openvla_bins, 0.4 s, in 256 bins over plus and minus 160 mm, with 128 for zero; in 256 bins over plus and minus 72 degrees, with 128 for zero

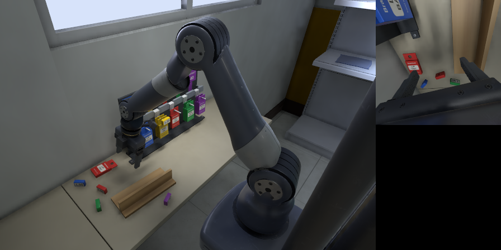R -225 121 861, -22 79 58, 76 51 -40, 91. Base. Camera 737, 2 -80 -59

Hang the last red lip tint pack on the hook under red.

62 145 163 111 140 131 211 128 128 128
